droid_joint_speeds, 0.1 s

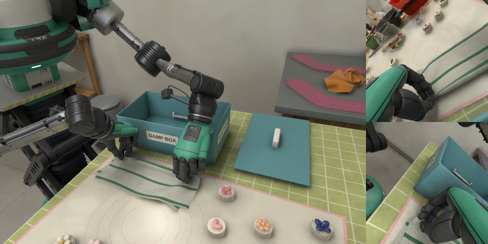R joints 33 24 -44 106 64 -83 -52, 374 9 22, 0 0 -100, -21 98 0, 0, tips 15 40 123, 24 53 125, 7 54 124, -10 43 56, -22 42 51. L joints 51 16 -38 69 65 -74 -53, 569 49 22, 0 1 -100, -21 98 1, 0, tips 17 -43 122, 23 -58 125, 6 -56 123, -10 -43 56, -22 -42 51. Torso joints 227. Base. Camera 848 -298 458, -53 66 -53, 80 60 -5

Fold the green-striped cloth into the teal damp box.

[0.06, 0.01, 0.04, 0.08, 0.05, -0.09, 0.08, 1.00, 0.000, 0.000, 0.000, 0.000, 0.000, 0.000, 0.000, 0.000, 0.000, 0.000, 0.000, 0.000, 0.000, 0.000, 0.000, 0.04, 0.03, 0.02, 0.10, 0.01, -0.09, 0.09, 1.00, 0.000, 0.000, 0.000, 0.000, 0.000, 0.000, 0.000, 0.000, 0.000, 0.000, 0.000, 0.000, 0.000, 0.000, 0.000, 0.000, 0.000, 0.000, 0.00]
